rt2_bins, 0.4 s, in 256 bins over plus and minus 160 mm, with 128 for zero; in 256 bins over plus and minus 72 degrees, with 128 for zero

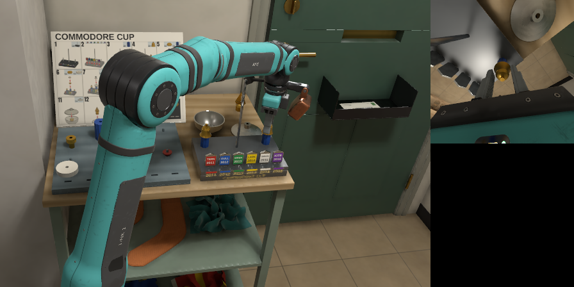R 658 -405 880, 0 0 -100, 97 -24 0, 34. Camera -502 -244 1590, 82 0 -57, 5 -100 8

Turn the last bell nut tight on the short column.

0 128 128 128 128 128 80 209
